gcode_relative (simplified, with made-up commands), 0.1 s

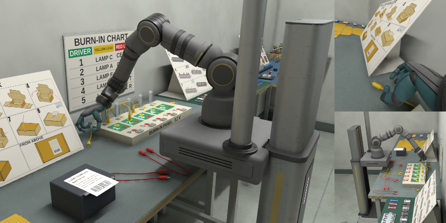R 520 132 38, -33 38 -86, 76 65 0, 11, tips 14 23 91, 14 57 91, 5 36 62. Base. Camera -308 905 499, 51 -80 -32, -84 -54 2

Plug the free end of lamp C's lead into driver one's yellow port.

G91 G1 X-3.6 Y4.4 Z-5.9 A-0.2 B-0.1 C0.0 S11.2
